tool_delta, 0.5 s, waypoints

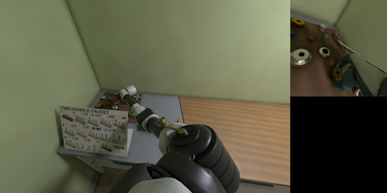R -178 664 663, 0 100 0, -54 0 84, 38, tips 15 20 124, 24 73 125, 6 73 125, -10 40 66, -21 39 59. Base. Head -48 42. Camera 689, 0 67 74, 100 0 0

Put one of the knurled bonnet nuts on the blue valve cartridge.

R502485463500500486483t500507499i500496499m500496499r500500495l501500495 B500500500 E501500
